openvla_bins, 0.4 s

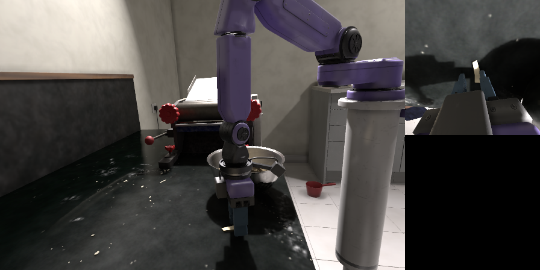R 81 203 496, 7 97 24, -10 -24 97, 33. Camera 346, -8 -97 -24

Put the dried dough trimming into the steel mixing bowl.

126 128 133 129 130 129 90
